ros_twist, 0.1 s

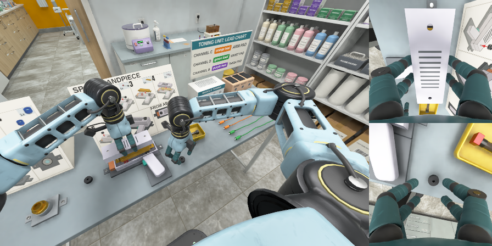R 380 -170 63, 0 0 -100, 30 -96 0, 40, tips 19 -28 131, 19 28 131, -19 28 131, -19 -28 131. L 492 -4 110, -1 1 -100, 100 0 -1, 52, tips 19 33 131, 19 -35 131, -19 -35 131, -19 34 131. Base. Camera 124 -42 533, 61 -34 -72, -49 -87 0

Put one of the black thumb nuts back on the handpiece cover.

right_twist: {linear: {x: -0.013, y: -0.021, z: -0.028}, angular: {x: 0.00, y: 0.01, z: 0.24}}
right_gripper: {position: 0.040}
right_thumb: {thumb_x: 0.000, thumb_y: 0.000, thumb_z: 0.000}
right_index: {index_x: 0.000, index_y: 0.000, index_z: 0.000}
right_middle: {middle_x: 0.000, middle_y: 0.000, middle_z: 0.000}
right_ring: {ring_x: 0.000, ring_y: 0.000, ring_z: 0.000}
left_twist: {linear: {x: 0.002, y: -0.009, z: -0.102}, angular: {x: 0.00, y: 0.00, z: 0.00}}
left_gripper: {position: 0.038}
left_thumb: {thumb_x: 0.000, thumb_y: 0.000, thumb_z: 0.000}
left_index: {index_x: 0.000, index_y: 0.000, index_z: 0.000}
left_middle: {middle_x: 0.000, middle_y: 0.000, middle_z: 0.000}
left_ring: {ring_x: 0.000, ring_y: 0.000, ring_z: 0.000}
cmd_vel: {linear: {x: 0.000, y: 0.000}, angular: {z: 0.00}}
